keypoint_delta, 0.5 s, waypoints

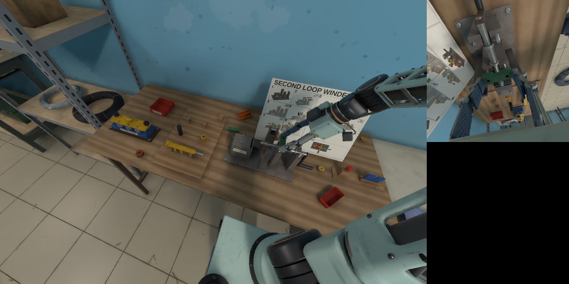R 281 482 368, -43 89 16, -34 1 -94, 63. Base. Camera 642, 0 80 60, 100 0 0

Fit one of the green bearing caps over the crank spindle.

R501511499494500492501500510 B500500500
